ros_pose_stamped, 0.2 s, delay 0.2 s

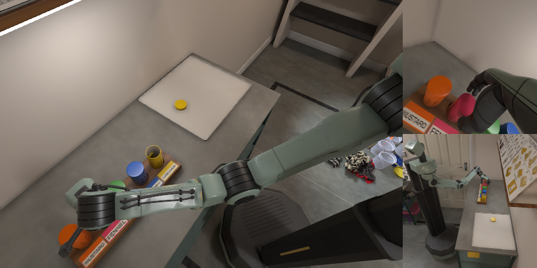R 184 762 134, -1 0 -100, 82 57 -1, 67, tips 20 13 149, 31 99 150, 8 99 150, -13 49 80. Base. Camera -76 526 822, 52 -20 -83, -31 -95 4
pose: {position: {x: 0.1844, y: 0.7622, z: 0.1338}, orientation: {x: -0.462, y: -0.887, z: 0.003, w: 0.004}}
gripper: {position: 0.0674}
thumb: {thumb_x: 0.0198, thumb_y: 0.0128, thumb_z: 0.1485}
index: {index_x: 0.0307, index_y: 0.0993, index_z: 0.1501}
middle: {middle_x: 0.0083, middle_y: 0.0993, middle_z: 0.1500}
ring: {ring_x: -0.0135, ring_y: 0.0486, ring_z: 0.0797}
base: {forward: 0.0000, left: 0.0000, turn_left: 0.000}

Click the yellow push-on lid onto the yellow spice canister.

pose: {position: {x: 0.1917, y: 0.7560, z: 0.1704}, orientation: {x: -0.470, y: -0.883, z: 0.003, w: 0.004}}
gripper: {position: 0.0713}
thumb: {thumb_x: 0.0198, thumb_y: 0.0108, thumb_z: 0.1485}
index: {index_x: 0.0307, index_y: 0.1013, index_z: 0.1501}
middle: {middle_x: 0.0083, middle_y: 0.1013, middle_z: 0.1500}
ring: {ring_x: -0.0135, ring_y: 0.0486, ring_z: 0.0798}
base: {forward: 0.0000, left: -0.0001, turn_left: 0.000}
